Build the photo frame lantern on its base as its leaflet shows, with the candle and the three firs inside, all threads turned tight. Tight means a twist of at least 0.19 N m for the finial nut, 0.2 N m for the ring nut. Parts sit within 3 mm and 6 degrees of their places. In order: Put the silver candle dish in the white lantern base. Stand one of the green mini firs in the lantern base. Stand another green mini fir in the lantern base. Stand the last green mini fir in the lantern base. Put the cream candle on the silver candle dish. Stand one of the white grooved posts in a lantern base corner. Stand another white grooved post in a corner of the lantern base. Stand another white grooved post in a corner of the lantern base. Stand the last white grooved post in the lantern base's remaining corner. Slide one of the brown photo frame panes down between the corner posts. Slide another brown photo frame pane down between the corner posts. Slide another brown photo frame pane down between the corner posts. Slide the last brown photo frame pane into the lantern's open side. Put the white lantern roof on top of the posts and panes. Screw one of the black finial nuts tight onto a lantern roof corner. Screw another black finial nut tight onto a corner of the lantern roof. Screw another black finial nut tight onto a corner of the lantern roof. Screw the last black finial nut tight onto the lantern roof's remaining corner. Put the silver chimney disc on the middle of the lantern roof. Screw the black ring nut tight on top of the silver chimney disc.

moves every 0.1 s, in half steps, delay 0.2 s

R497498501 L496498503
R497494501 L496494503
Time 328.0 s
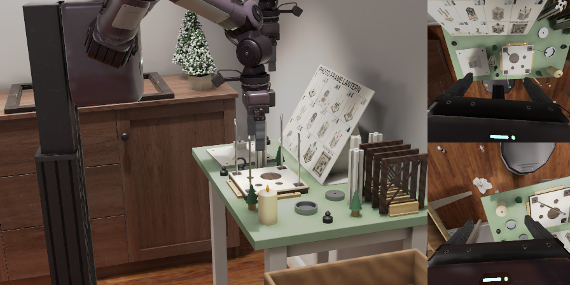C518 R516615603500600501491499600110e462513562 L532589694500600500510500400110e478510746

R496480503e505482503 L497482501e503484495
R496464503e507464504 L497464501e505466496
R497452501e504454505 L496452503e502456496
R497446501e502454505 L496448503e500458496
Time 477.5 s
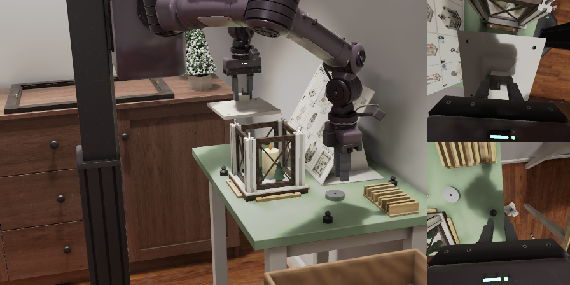C518 R567639599500600501523501403022e521532553 L514614715500600500404500471033e485518775

L522464407e562464422
L522478403498504499500e562482417
L523488401
L523500401500504500500
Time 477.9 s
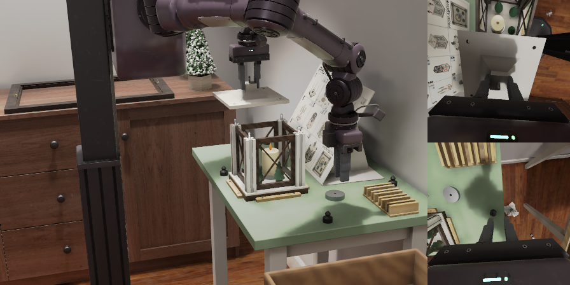C518 R567639598500600501523501403022e521532553 L520604695500600501404500473033e499508758

L522512403
L517520412498502499500
L513526428498502499500e529516427
L507526461
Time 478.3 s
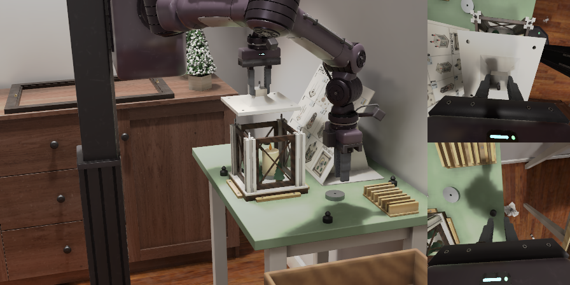C518 R567639598500600501523501403022e521532553 L525606673499600501403499475033e510511738

L502520488
L500510500
hold
hold
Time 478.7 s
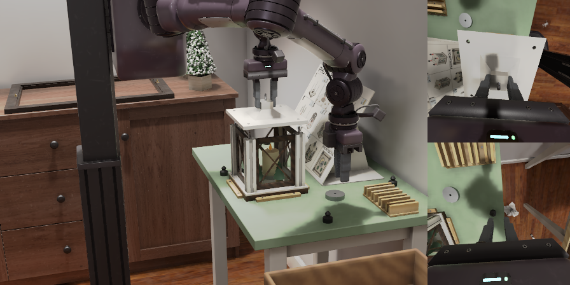C518 R567639598500600501523501403022e521532553 L527611665499600501403499476033e513513731

hold
hold
hold
L495496504
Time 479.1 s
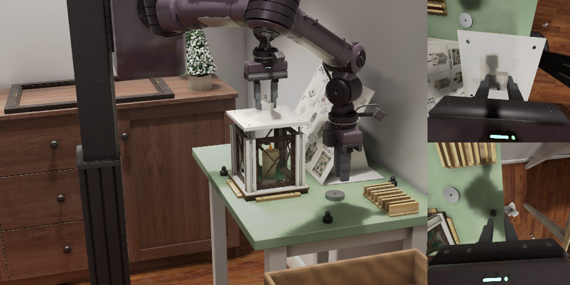C518 R567639598500600501523501403022e521532553 L527612665499600500403499476033e513513731

hold
hold
hold
L498502499
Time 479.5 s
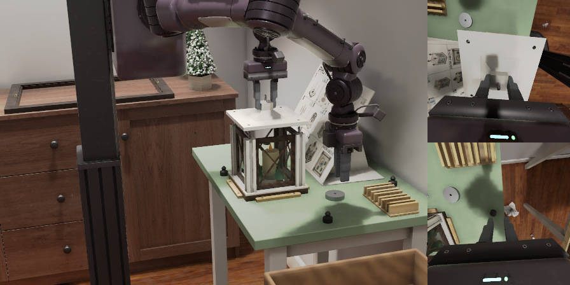C518 R567639599500600501523501403022e521532553 L527611665499600500403499476033e513513732

L496508498499500497500
L496510500
L497510501
L497510501
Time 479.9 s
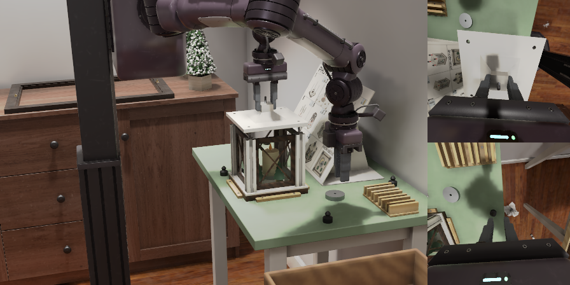C518 R567639598500600501523501403022e521532553 L527613665500600500403500476033e513514731

L497508501
hold
hold
L496498503500500500500
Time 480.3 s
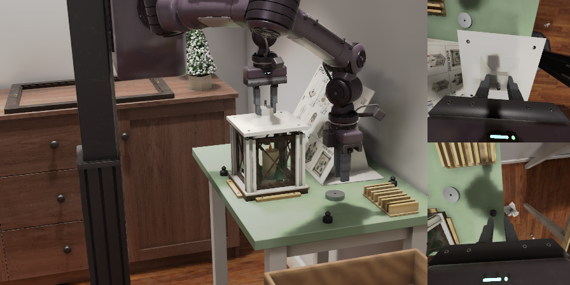C518 R567639598500600501523501403022e521532553 L527615665500600500403501476033e514515731

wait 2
L497504501
L497510501
L497514501
L496512503
hold
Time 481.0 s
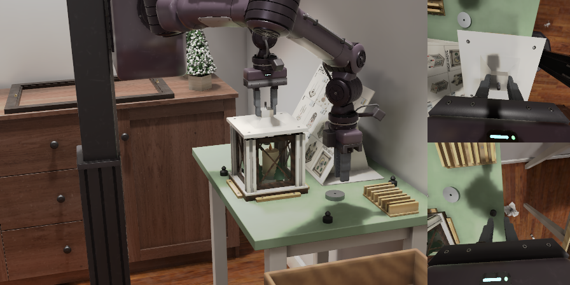C518 R567639598500600501523501403022e521532553 L527617665500600500403501476033e514517730

hold
L497502501500500500515
hold
hold
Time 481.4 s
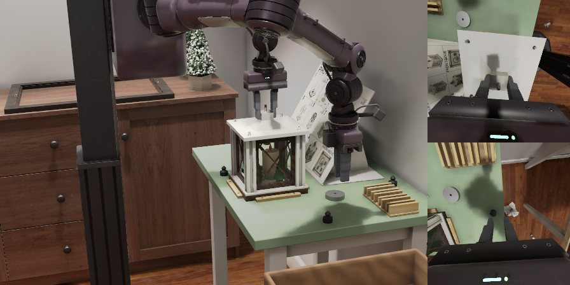C518 R567639598500600501523501403022e521532553 L527618665500600500403500476033e514517730

hold
hold
hold
L496494503
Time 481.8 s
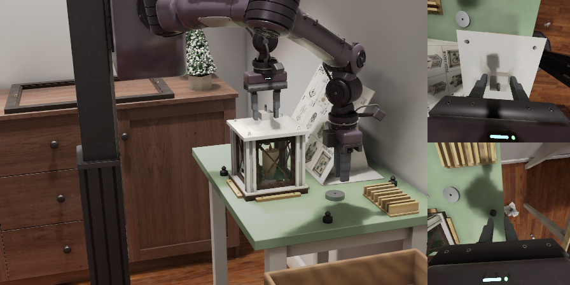C518 R567639598500600501523501403022e521532553 L527619665500600501403500476048e515518730

L496482503
L497468501
L496452503
L497446505
L500464525e486474522
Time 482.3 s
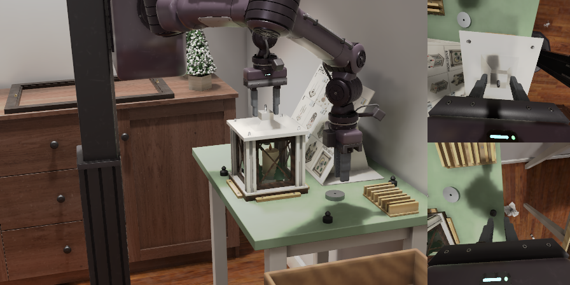C518 R567639599500600501523501403022e521532553 L527614665500600500403500476048e513514732

L502488548500500500492
L502510573500498500500
L506524591500494500500
L507532599500488500500
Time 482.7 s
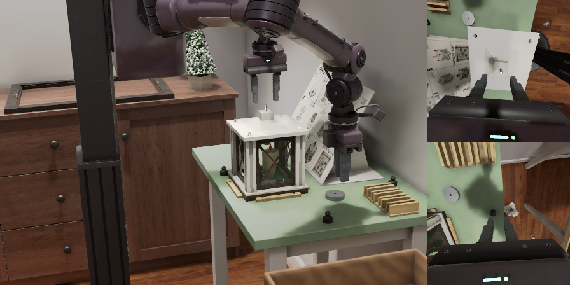C518 R567639598500600501523501403022e521532553 L527608672500600500403500476048e509511741

L505534598500484500500e469514567
L504536595500480500500
L505538593500474500500
L504542595500472500500
